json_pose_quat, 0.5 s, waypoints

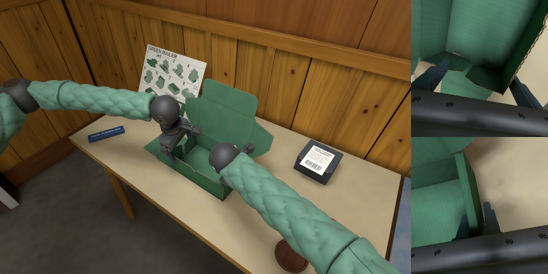R 807 -129 28, 41 0 -91, -2 -100 -1, 17. L 778 94 74, 21 1 -98, -98 -6 -21, 107. Base. Camera 360 -347 697, 57 45 -69, 60 -80 -2
{"right": {"position": [0.807, -0.129, 0.028], "rotation": [0.001, -0.978, 0.011, -0.208], "gripper": 0.017}, "left": {"position": [0.778, 0.094, 0.074], "rotation": [0.075, -0.726, 0.680, -0.073], "gripper": 0.107}, "base": [0.000, 0.000, 0.000]}

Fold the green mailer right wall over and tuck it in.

{"right": {"position": [0.806, -0.129, 0.028], "rotation": [-0.001, -0.977, 0.010, -0.214]}, "left": {"position": [0.777, 0.095, 0.062], "rotation": [0.055, -0.727, 0.682, -0.056], "gripper": 0.106}, "base": [0.000, 0.000, -0.001]}
